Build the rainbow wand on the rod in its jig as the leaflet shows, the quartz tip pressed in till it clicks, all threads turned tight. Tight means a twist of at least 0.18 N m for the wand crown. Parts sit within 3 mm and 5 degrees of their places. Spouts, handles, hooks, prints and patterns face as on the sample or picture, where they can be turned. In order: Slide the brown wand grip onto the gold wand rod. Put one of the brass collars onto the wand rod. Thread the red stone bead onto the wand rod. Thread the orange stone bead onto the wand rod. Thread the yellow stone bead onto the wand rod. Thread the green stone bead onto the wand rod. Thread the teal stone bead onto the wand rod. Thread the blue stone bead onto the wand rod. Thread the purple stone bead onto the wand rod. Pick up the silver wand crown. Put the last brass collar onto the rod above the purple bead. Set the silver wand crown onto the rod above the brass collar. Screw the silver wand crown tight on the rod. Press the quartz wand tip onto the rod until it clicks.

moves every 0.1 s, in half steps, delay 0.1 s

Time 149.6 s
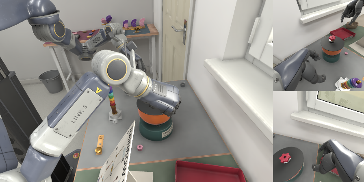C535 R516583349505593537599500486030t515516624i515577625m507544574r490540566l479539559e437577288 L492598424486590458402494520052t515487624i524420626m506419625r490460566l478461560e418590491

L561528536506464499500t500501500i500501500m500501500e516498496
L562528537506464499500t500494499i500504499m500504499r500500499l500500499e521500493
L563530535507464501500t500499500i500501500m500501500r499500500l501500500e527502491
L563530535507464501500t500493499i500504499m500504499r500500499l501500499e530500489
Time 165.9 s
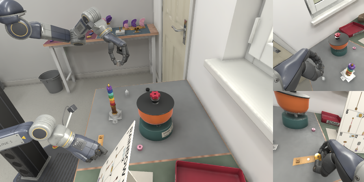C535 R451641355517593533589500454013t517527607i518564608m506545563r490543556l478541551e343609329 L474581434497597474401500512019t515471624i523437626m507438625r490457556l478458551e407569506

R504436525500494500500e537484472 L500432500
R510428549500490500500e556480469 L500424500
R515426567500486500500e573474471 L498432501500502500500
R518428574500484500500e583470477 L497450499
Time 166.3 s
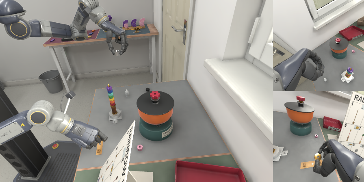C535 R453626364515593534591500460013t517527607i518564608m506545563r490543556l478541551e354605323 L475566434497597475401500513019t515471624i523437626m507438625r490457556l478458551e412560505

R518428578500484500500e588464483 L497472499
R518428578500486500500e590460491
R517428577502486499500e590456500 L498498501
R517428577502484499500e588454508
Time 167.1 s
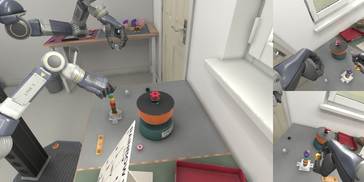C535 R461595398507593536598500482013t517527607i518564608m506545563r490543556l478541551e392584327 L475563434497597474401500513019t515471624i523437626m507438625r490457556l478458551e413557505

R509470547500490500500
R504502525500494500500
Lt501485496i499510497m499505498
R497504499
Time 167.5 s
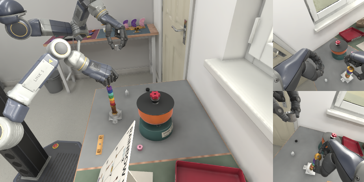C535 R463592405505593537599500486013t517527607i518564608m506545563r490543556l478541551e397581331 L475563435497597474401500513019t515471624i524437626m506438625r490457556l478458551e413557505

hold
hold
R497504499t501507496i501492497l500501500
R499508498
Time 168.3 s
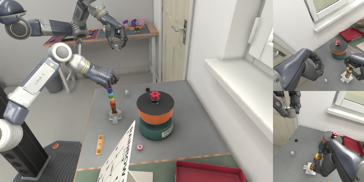C535 R463596405505593537599500486012t518528607i518565609m506545563r490543556l478542551e395583331 L475563434497597474401500513019t515471624i524437626m506438625r490457556l478458551e413557505

R497514499
R497516499
R499510498
hold
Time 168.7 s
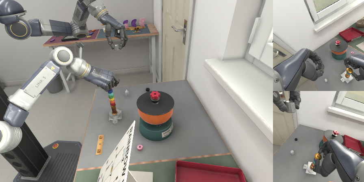C535 R463599405505593537599500486012t518528607i518565609m506545563r490543556l478542551e394585331 L475563434497597474401500513019t515471624i524437626m506438625r490457556l478458551e413557505

hold
hold
Rt500503498i500495498
Rt499500500i500499500
Rt500498500i500502500
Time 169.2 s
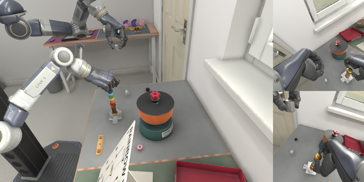C535 R463599405505593537599500486012t518528607i517565609m506545563r490543556l478542551e394585331 L475563434497597474401500513019t515471624i524437626m506438625r490457556l478458551e413557505

Rt500497500i500503500
Rt500495500i500505500
Rt499489501i499512499m500499505r500498504l501498503
Rt498492500m500498507r500499504l501497505
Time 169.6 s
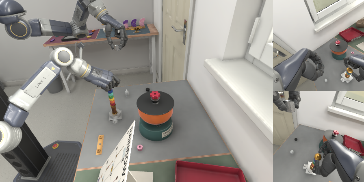C535 R463599405505593537599500486021t517522607i518570609m506544564r490543556l478542551e394585331 L475563434497597474401500513019t515471624i524437626m506438625r490457556l478458551e413557505

Rt498494500m500498508r500498507l500499503
Rt499499499i499502499m500500506l500499505
Rm500501504r500500504
Rm500501503r500500502l501499504
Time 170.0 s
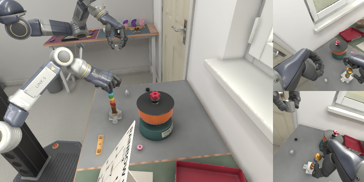C535 R463599405505593537599500486029t516517607i516578608m506543572r490541563l478539557e394585331 L475563434497597474401500513019t515471624i524437626m506438625r490457556l478458551e413557505

Rr500500502
R497488495 L494506488i498511496
R495470487r500500502l500500501 L485518472
R491470473 L477532451
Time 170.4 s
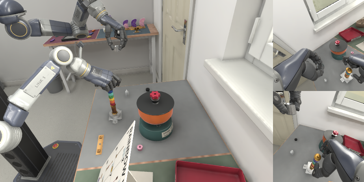C535 R463596404505593537599500486029t516517607i516577608m506544574r490541565l479539559e394584330 L474565432497597474401500513019t515472624i524438625m506438625r490457556l478458551e413559504

R484488456e480502470 L470542434
R476518445e458522463 L468546426
R470548443r500499500e438540467 L467548423
R470564446e425550474 L467548427
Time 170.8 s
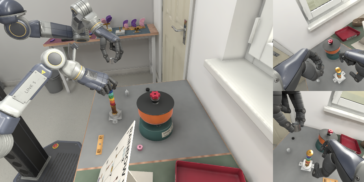C535 R458599393505593537599500486029t516517607i516578608m506544574r490541566l478539560e386588323 L467576417497597474401500513019t515472624i524438625m506438625r490457556l478458551e416564497

R470566446e420548481 L469546433
R470566448e418544486 L477544451
R471564449e418540493 L487538475
R474556455499500498500e428532499 L494528492
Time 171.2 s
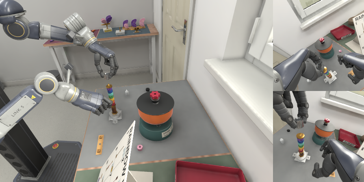C535 R452614382505593537599500486029t516517607i516578608m506544574r490540566l478539560e367598320 L463585406497597475401500513019t515472624i524438625m506438625r490457556l478458551e417568492

R480544465
R486528478
Lt503485496i498510497m501505498
hold
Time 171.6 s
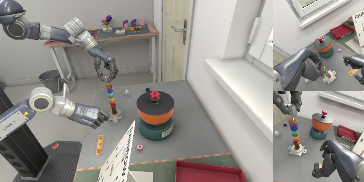C535 R449621377506593537599499486029t516517607i516578608m506544574r490540566l478539560e358602321 L463587406497597474401500513019t515472624i524438625m506438625r490457556l478458551e416569492

R500498500
hold
L498500501504502498500
L500502500512502498500
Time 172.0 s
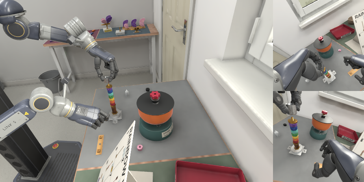C535 R450621377506593537599499486029t516517607i516578608m506544574r490540566l478539560e359602321 L463587406497597475401501514019t516472624i524437626m507438625r490457556l478458551e416569492

L499506498517500498500
L499508498512498498500
L500508500506500499500
L498510501
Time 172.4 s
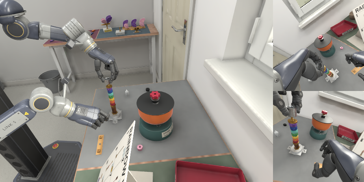C535 R450621377506593537599499486029t516517607i516578608m506544574r490540566l478539560e359602321 L463589406498599484401500514019t516472624i524437626m507438625r490457556l478458551e419567489

L496512502
L496512502
L498508501
hold
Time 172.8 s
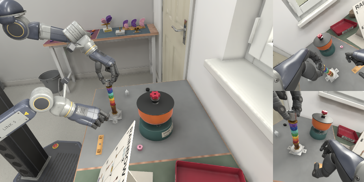C535 R450621377506593537599499486029t516517607i516578608m506544574r490540566l478539560e359602321 L463592406498599484401500514019t516472624i524437626m507438625r490457556l478458551e418568489

hold
Lt501488497i498508498m500503499
Lt500496499i499503499m500501499
Lt500501500i500499500m500499500
Lt500502500i500498500m500498500
Lt500503500i500497500m500497500
L497500499t500504500i500496500m500495500
Lt500506500i500492499m500492500r500501502l500502504
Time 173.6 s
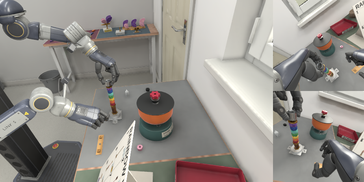C535 R450621377506593537599499486029t516517607i516578608m506544574r490540566l478539560e359602321 L463592406498599485401500514026t515475624i524434626m507434624r490457556l478458551e418568489

Lt500503500m500493501r500502506l500501503
Li500496500r500501504l501502506
Lr500501503
Lr500502503l500500503
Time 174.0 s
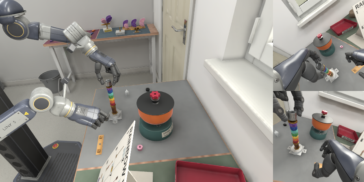C535 R450621377506593537599499486029t516517607i516578608m506544574r490540566l478539560e359602321 L463592406498599485401500514036t515479624i524427625m507428625r490459561l479461556e418568489

Lr500502504l500500502
L498498501502500499500l500500502
L497498499510500497500m499500500e511482492
L495498496519500497500r500499501
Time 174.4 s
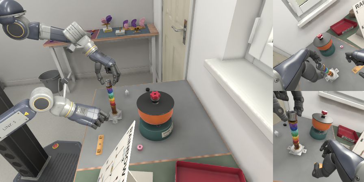C535 R450621377506593537599499486029t516517607i516578608m506544574r490540566l478539560e359602321 L463592406499599487401501514036t515479624i524428626m507428625r490461565l479461559e419567489

L494500497520500499500r500499501l500500501
L494500497517502498500
L496498497511502499500
L497498499504500500500
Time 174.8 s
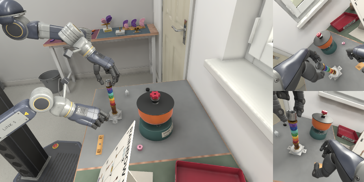C535 R450621377506593537599499486029t516517607i516578608m506544574r490540566l478539560e359602321 L462592405500600500401500515036t515479624i524428626m506428625r490460566l478461560e422563484

hold
hold
L498496501499488498500t500497500i500503500m500503500
L498494501499474498500t500496499m500502499
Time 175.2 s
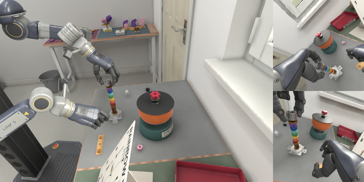C535 R450621377506593537599499486029t516517607i516578608m506544574r490540566l478539560e359602321 L462592405500600500401500511035t515478624i524428626m506428625r490460566l478461560e422562483

L498496501500470500500t500498500m500503500
L497498499500470500500t500496499i499503499m500502499e510492472
L498498501500470500500t499500501i500501500m500501501
L498498501500472500500t500497500i500502500m500501500l501500499
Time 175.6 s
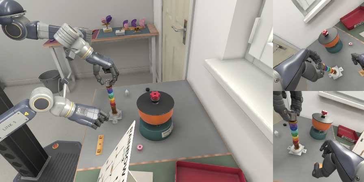C535 R450621377506593537599499486029t516517607i516578608m506544574r490540566l478539560e359602321 L462591405500600500401500488028t515474624i523432625m506431625r490460566l478461560e424561477

L498500501500484500500t500502500i500499500m500499500l501500500
L498500501t500501500
hold
hold
Lt500497500i500503500m500503500
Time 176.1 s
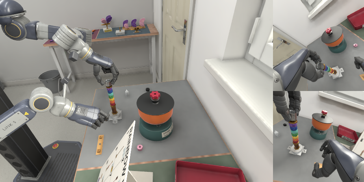C535 R450621377506593537599499486029t516517607i516578608m506544574r490540566l478539560e359602321 L462591405500600500402500481030t515476624i523431625m506430625r490460566l479461560e425561475

L498498501500504500500t500496500i500504500m500504500
L498498501500508500500t500496500
L498498501500514500500t500496500i500504500m500504500
L496500502500530500500t500499500i500501500m500501500
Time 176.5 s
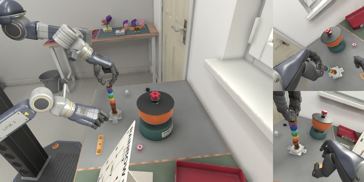C535 R450621377506593537599499486029t516517607i516578608m506544574r490540566l478539560e359602321 L463591405500600500401500487023t515472624i524434625m506434625r490460566l479461560e424562477

L496500502500546500500t500491498i499504499m500504499r500500499l500500499e489498544
L498500501500566500500t501480493i499509497m500508496r500500497l500500497
L498498501500584500500t502474490i498513496m500511495
L498498501498590501500t501477492r500500497
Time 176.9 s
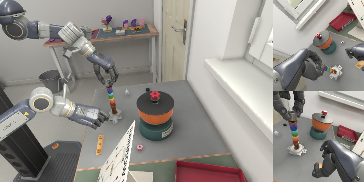C535 R450621377506593537599499486029t516517607i516578608m506544574r490540566l478539560e359602321 L462592405500600501406500534019t516469623i524435625m506436624r491460563l479460557e421562488

L498496501497590499500i498513496m500511496r500500497l500500498e477506546
L498496501497592499500l501500498
R497500499 L498496501500592500500t500480493i499512497m500510497r500500497l501499498
L498496501500592500500t500481494i499511497m500509497r500500497l500499498
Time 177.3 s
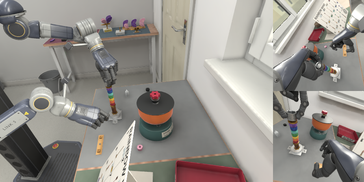C535 R450621377506593537599499486029t516517607i516578608m506544574r490540566l478539560e359602321 L462592406500600500449500586018t516469624i524436625m506436624r491460560l479460555e417563495

L498496501500592500500t500482494i499510497m500508497l500500498
L497498499497592499500t500484495i498509497m500507497r499499498l500500498
L497498499497592499500t499485495i498508497r499499498l500499498e530478446
L497496499500592500500t499486496i498507498m500506498
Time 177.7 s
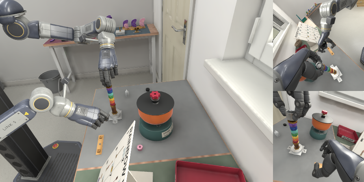C535 R450621377506593537599499486029t516517607i516578608m506544574r490540566l478539560e358602321 L463592406500600499516501599019t516470624i524436625m506436625r490459558l479460552e422562486

L497496499502590499500r500499499
L497496499499574498500i499508498r500498499l500499499
L498496501499556498500
L496496502500530500500
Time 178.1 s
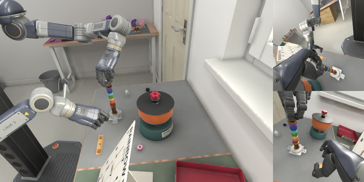C535 R450621376506593537599499486029t516517607i516578608m506544574r490540566l478539560e359602321 L463591405500600499566501575019t516470624i524436625m506436625r490458556l478458551e427555472

L496496502500510500500
Lt500487496i499507498m500506498
Lt500488496
hold
hold
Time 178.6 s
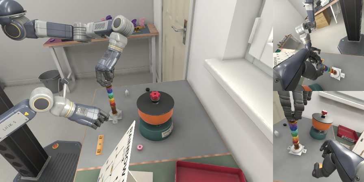C535 R450621377506593537599499486029t516517607i516578608m506544574r490540566l478539560e358602321 L463591406500600499569501572019t516470624i524436625m506436625r490457556l478458551e427555471

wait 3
L496496502500488500500t500493498i499504499m500503499e499498512
L496496502500474500500t501500500i500501500m500501500
L496496502500454500500t500501500i500498500m500499500
L496498502500434500500t500502500i500497500m500497500
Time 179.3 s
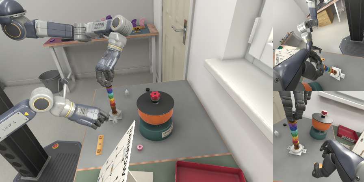C535 R450621376506593537599499486029t516517607i516578608m506544574r490540566l478539560e358602321 L463591405500600500558501581022t516472624i524435626m506435626r490457556l478458551e426557477

L496498502502416499500t500502500i500496500m500496500e472528571
L498500501500404500500
L498500501500400500500t500502500r500501502l500501501
L496498500500402500500r500501504l500502503
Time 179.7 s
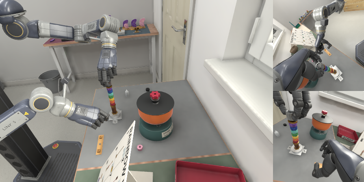C535 R450621377506593537599499486029t516517607i516578608m506544574r490540566l478539560e358602321 L463591406500600500497500600028t515474624i524431626m506431626r490457556l478458551e419563491

L495498498498404501500l501502506
L496500497498406501500i499500500r500501506l500501504
L497500499500406500500t500501501l500500502
L497498499500404500500r500501505l500500502
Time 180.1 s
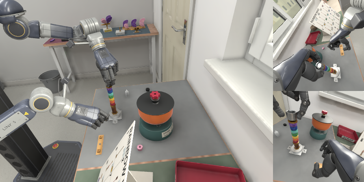C535 R450621377506593537599499486029t516517607i516578608m506544574r490540566l478539560e358602321 L462591406500600500432500573029t515475624i524431626m506431626r490459562l478460556e418563494

L499498498500400500500t500501500r500500502
L499498498500398500500r500500502e533488429
L499498498502410499500l500500501
L500498500502428499500
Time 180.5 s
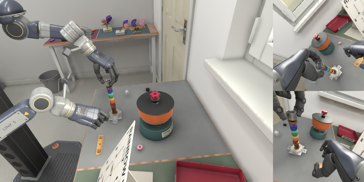C535 R450621377506593537599499486029t516517607i516578608m506544574r490540566l478539560e359602321 L462591405500600499400500508030t515476624i524431626m506431626r490459565l478460558e423561481

L498498501502454499500l501500501
hold
L497500504501496502500
Ll500501501
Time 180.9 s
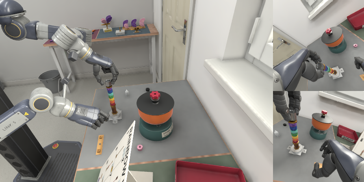C535 R450621376506593537599499486029t516517607i516578608m506544574r490540566l478539560e359602321 L462591405501600500402501481030t515476624i524431626m506431626r490459566l479460559e425561475

hold
hold
hold
L500500500
hold
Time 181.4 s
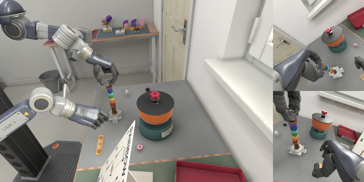C535 R450621377506593537599499486029t516517607i516578608m506544574r490540566l478539560e358602321 L462591405500600500402500480030t515476624i524431626m506431626r490460566l478461560e425561475

L498500501
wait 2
L498500501500502500500t500495500i500505500m500506500
L497500499500504500500
L497498499500508500500i500506500m500506500
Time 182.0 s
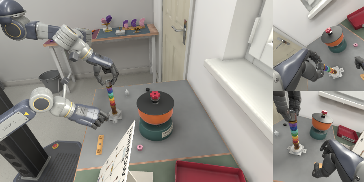C535 R450621377506593537599499486029t516517607i516578608m506544574r490540566l478539560e358602321 L463592405500600500402500482023t515473624i524434626m506435626r490460566l478461560e425561475

L498498501500514500500i500501499m500501499e499494519
L496498502500530500500t500492498i499504499m500504498r500500499l500500499
L496498502500546500500t501484496i499507498m500507497r500500497l501500497
L498498501500566500500t501481494i499510497m500509496
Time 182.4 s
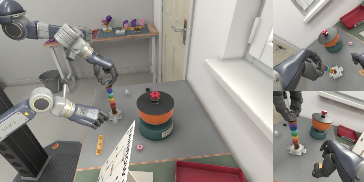C535 R450621376506593537599499486029t516517607i516578608m506544574r490540566l478539560e358602321 L462592405500600501400500504020t516471624i523436625m506436625r490460565l479461559e423561481

L498498501498584501500r500500497l501499497e474508568
L497498504497590499500i499510497m500510497r500500497l501499497
L497498504497590499500t500484495m500509497
L498498501500592500500t500485496i498509498r500500497l500500498
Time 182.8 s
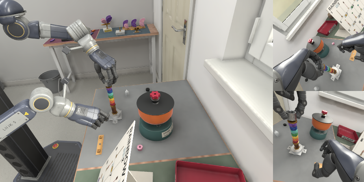C535 R450621377506593537599499486029t516517607i516578608m506544574r490540566l478539560e359602321 L462592406500600500423500564019t516470624i524437625m506437625r490460561l479460555e418563494

L500498500500592500500t500486496i498508498m500508497r500500497l500500498e496498509
L500498500498592501500t500487496i498507498m500507497l500500498
L498498501498592501500t500488497i499506498m500506498r500499497l500499498
L497498499499592498500t500489497
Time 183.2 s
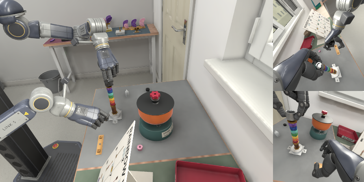C535 R450621377506593537599499486029t516517607i516578608m506544574r490540566l478539560e358602321 L463592406499600500481500598019t516471624i524437625m506437625r490460558l479460552e419563492

L497498499499592498500t500490497i499505498m500505498l500499499
L497498499500592500500r499499499l500499499e533466433
L498498501500588500500i499505499
L498496501499574498500t500489497r499499499
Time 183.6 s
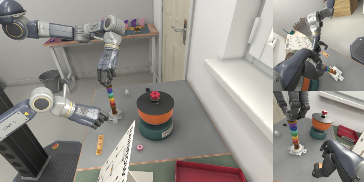C535 R450621377506593537599499486029t516517607i516578608m506544574r490540566l478539560e358602321 L463592406499600500547500588020t516471624i524436625m506437625r490458556l478459551e425557478

L497496499499556498500t500487497i499507499m500506498r500498499
L498496501500532500500i499507498
Lt500488497
Lt500489497i499506498
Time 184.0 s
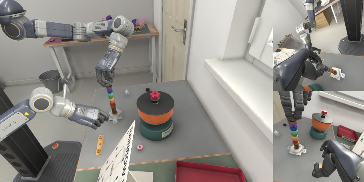C535 R450621376506593537599499486029t516517607i516578608m506544574r490540566l478539560e358602321 L463592405499600499569501572019t516471624i524437626m506437626r490457556l478458551e427554470

Lt499490497i499505498m500505498
Lt499491498i499504499
Lt499492498
hold
L496496502m500504499
Lt500492498
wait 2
L498496501501488497500t500496499i500502499m500502499
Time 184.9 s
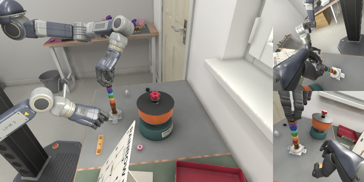C535 R450621377506593537599499486029t516517607i516578608m506544574r490540566l478539560e358602321 L463591406499600500569501572020t515471624i524436626m506436626r490457556l478458551e427554471

L498498501501474497500t499500500i500500501m500500499
L496498502500454500500t500502500i500498500m500498500e488516547
L496498502500434500500t500503500i500497500m500497500
L496498502500416500500t501504500i500496499m500496500
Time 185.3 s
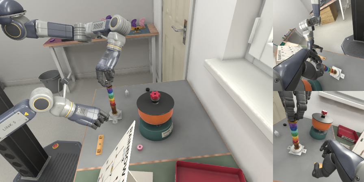C535 R450621376506593537599499486029t516517607i516578608m506544574r490540566l478539560e358602321 L463591406500600500548500588023t515473625i524435626m506435626r490457556l478458551e425558481

L496500502500404500500i500496500m500496500e467530571
L496500502498400501500t500502500i500497500m500496500r500501501l500500501
L496498500498402501500m500498500r500502504l500501504
L496498497500404500500t500499500r500501503l500501503
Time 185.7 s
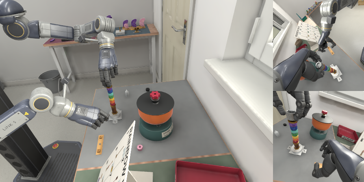C535 R450621377506593537599499486029t516517607i516578608m506544574r490540566l478539560e359602321 L463591406500600500478500598031t515476625i524431626m506430626r490457556l478458551e418563494

L496498497500406500500m500501500r500502506l501502505
L496498497500406500500r500501504l500501503
L499498498500404500500r500500504l500500503
L499498498500400500500r500500503l500500502
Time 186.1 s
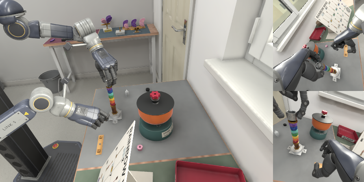C535 R450621377506593537599499486029t516517607i516578608m506544574r490540566l478539560e359602321 L462591406500600500420500560030t515476625i524430626m506430626r490459562l478460556e419561492

L500500500500398500500m500500499
L499498498501410497500r500500502l501500501
L497498499502428499500r500500502l501500501
L498498501501454502500
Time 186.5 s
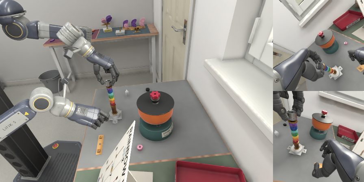C535 R450621376506593537599499486029t516517607i516578608m506544574r490540566l478539560e359602321 L462591405501600500400501494030t515475625i524430626m506431625r490459565l478460558e424561478

Lr500501501
L497500504502496499500l500501501
hold
Lt500499500i499502500
